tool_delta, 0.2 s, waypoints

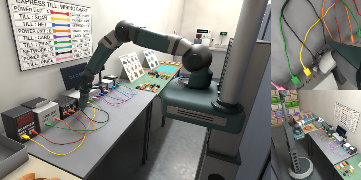R -308 508 990, -16 69 71, -26 66 -70, 1, tips 18 35 108, 18 57 111, 6 46 61. Base. Camera 1343, 2 36 93, 100 -5 0

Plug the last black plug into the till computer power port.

R498499500502497502499t502517489i504481487m500500500 B500500500
